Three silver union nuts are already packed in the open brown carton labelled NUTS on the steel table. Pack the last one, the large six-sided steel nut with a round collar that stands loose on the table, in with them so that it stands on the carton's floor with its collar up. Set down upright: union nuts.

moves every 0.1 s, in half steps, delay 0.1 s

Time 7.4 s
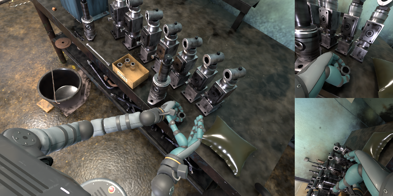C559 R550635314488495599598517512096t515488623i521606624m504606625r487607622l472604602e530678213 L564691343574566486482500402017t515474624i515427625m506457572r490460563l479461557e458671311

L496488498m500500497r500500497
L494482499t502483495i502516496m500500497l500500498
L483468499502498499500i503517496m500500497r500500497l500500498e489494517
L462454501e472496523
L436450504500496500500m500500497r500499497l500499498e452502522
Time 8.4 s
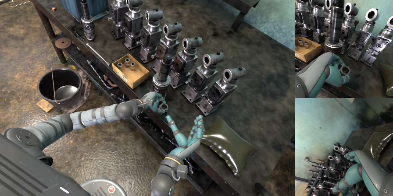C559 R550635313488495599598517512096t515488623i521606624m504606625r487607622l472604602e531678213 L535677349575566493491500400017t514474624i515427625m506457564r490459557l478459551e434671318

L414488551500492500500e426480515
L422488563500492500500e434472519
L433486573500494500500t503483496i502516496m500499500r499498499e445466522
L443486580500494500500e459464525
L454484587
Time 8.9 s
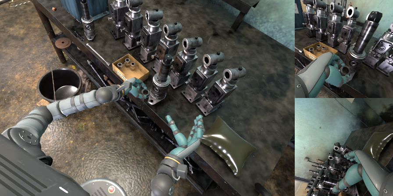C559 R550635314488496599598517512096t515488623i521606624m504606625r487607622l472604602e531678213 L515675368575566498498500400018t515474624i515427625m506455563r490457555l478458551e417664323

L464484591502496499500
L473484594
L479484595
L482488590
L489494581
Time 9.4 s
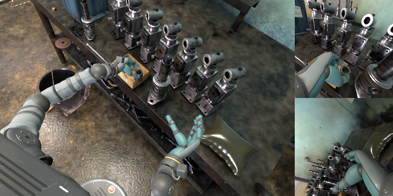C559 R550635314488496599598517512096t515488623i521606624m504606625r487607622l472604602e531678213 L508672394576565499499500400018t515474624i515427625m506455563r490457555l478458551e418655331

L494500561501498502500
L501506535
L503508512
hold
hold
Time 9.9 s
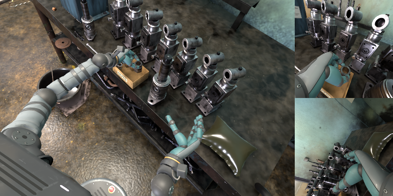C559 R550635314488496599598517512096t515488623i521606624m504606625r487607622l472604602e531678213 L508673404575566500500500400018t515474624i515427625m506455563r490457555l478458551e423653333

L499496496
hold
hold
hold
L501494494
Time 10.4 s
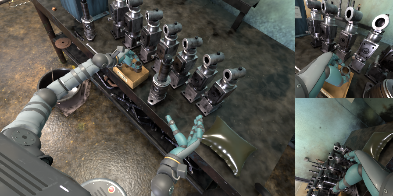C559 R550635314488496599598517512096t515488623i521606624m504606625r487607622l472604602e531678213 L508673404575566500500500400018t515474624i515427625m506455563r490457555l478458551e423653333

L503494493
hold
hold
hold
L498516497
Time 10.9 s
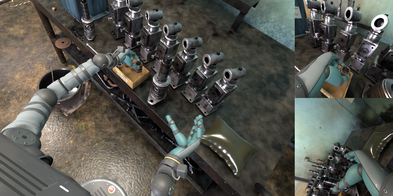C559 R550635314488496599598517512096t515488623i521606624m504606625r487607622l472604602e531678213 L509673404575566500500500400018t515474624i515427625m506455563r490457555l478458551e423653333

L497536495
L497550495
L495550496
L497544495
L499534496
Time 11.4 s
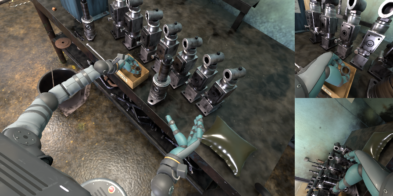C559 R550635314488496599598517512096t515488623i521606624m504606625r487607622l472604602e531678213 L508686404575566500500500400018t515474624i515427625m506455563r490457555l478458551e424657331

L501520497t504483495
L499512496
L499506496
L499504496
hold
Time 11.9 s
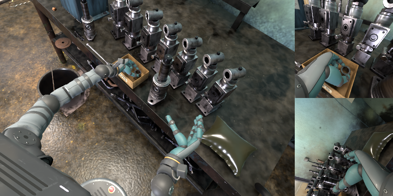C559 R550635314488495599598517512096t515488623i521606624m504606625r487607622l472604602e531678213 L508690404575566500500500400018t517474624i515427625m506455563r490457555l478458551e425659330

L498498497
hold
Lt501483495
L501500497t500487497i501512498
Lt500496499i500504499
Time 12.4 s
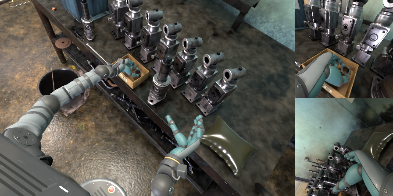C559 R550635314488496599598517512096t515488623i521606624m504606625r487607622l472604602e531678213 L508690404575566500500500400018t517474624i515427625m506455563r490457555l478458551e425659330

Lt500501500i500499500
Li500498500
Lt500501500i500498500
Lt500501500i500497500
Lt500506500i500495500m500501502r500501501l500501501
Lt499508499i500497500m500501505r500501502
Lt499506500i501500500m500502507r500502506l501502505
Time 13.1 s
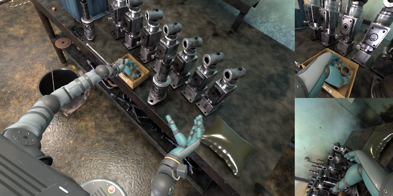C559 R550635314488496599598517512096t515488623i521606624m504606625r487607622l472604602e531678213 L508690404575566500500500400026t516480625i514422625m506456564r490457556l478459551e425659330

Lm500501507r500501504l501501504
L499496496t499500500m500500506r500502507l501501506
L498486497r500501505
L498474497l501501504
L498452494m500500501r500500502l500500502e490482511
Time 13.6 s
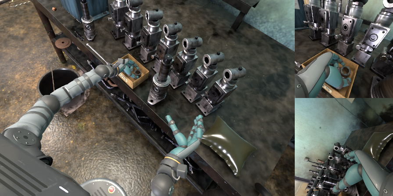C559 R550635314488495599598517512096t515488623i521606624m504606625r487607622l472604602e531678213 L508689404575566500500500400029t515484624i515423625m506457573r490460564l478460558e424658330

L498434489l500500501
L490424480501500497500
L481422467500500493500
L473434451499500491500
L467448438499502491500
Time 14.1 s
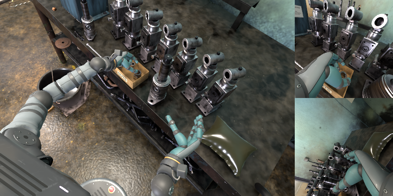C559 R550635314488495599598517512096t515488623i521606624m504606625r487607622l472604602e531678213 L505671399577563501501500400029t515484624i515423625m506457574r490460566l478461559e414653331

L462464431501502490500
L462476431501500490500
L472486446498500494500
L483494463498502497500
L492498481
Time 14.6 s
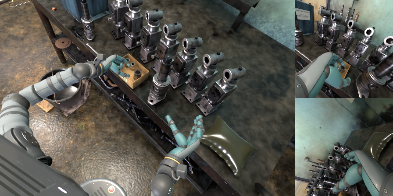C559 R550635314488495599598517512096t515488623i521606624m504606625r487607622l472604602e531678213 L496663383582558500501500400029t515484624i515423625m506457574r490460566l478461559e399651324

hold
hold
hold
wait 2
L496500498e497494502
Le497494502
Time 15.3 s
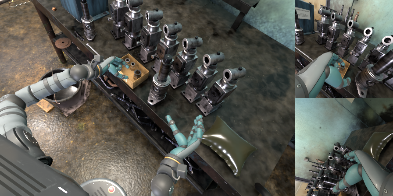C559 R550635314488495599598517512096t515488623i521606624m504606625r487607622l472604602e531678213 L495663382582557500500500400029t515484624i515423625m506457574r490460566l478461559e398650324

hold
hold
hold
hold
hold
